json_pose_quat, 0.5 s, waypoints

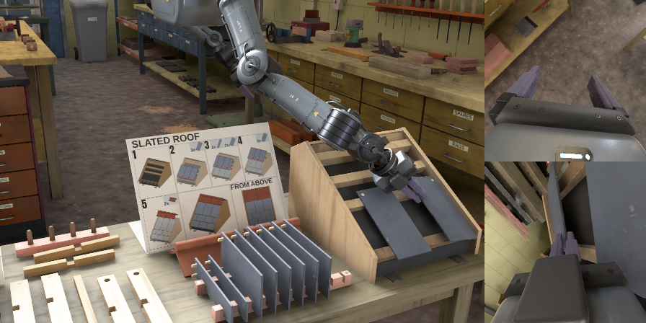R 313 -795 138, 74 -15 -65, -56 41 -72, 10. L 428 381 140, 55 -38 -74, -75 -61 -25, 94. Base. Camera -597 -1732 671, 39 85 -35, 91 -41 1
{"right": {"position": [0.313, -0.795, 0.138], "rotation": [0.307, -0.466, 0.781, -0.281], "gripper": 0.010}, "left": {"position": [0.428, 0.381, 0.140], "rotation": [0.039, 0.823, -0.441, 0.356], "gripper": 0.094}, "base": [0.000, 0.000, 0.000]}

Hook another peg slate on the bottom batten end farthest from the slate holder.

{"right": {"position": [0.311, -0.790, 0.131], "rotation": [0.288, -0.489, 0.780, -0.263], "gripper": 0.009}, "left": {"position": [0.428, 0.382, 0.140], "rotation": [0.039, 0.823, -0.442, 0.355]}}
